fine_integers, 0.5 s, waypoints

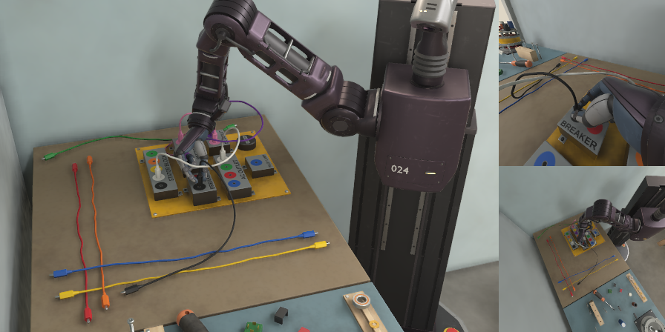R 180 -459 56, 47 44 -76, 69 -72 1, 0, tips 16 30 104, 14 48 105, 5 38 52, -8 36 47, -18 35 43. Base. Camera 1254 -65 829, -81 -21 -55, -24 97 -1
18006,-45903,5598,-25372,-10254,-9294,17,1590,3004,10413,1393,4787,10453,545,3775,5205,-841,3584,4694,-1836,3542,4282,0,0,0

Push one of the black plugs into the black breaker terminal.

18022,-45925,5163,-27475,-6392,-9925,0,1238,6100,8713,1950,1856,8591,542,3784,5209,-786,3451,4804,-1782,3463,4274,3,-25,5
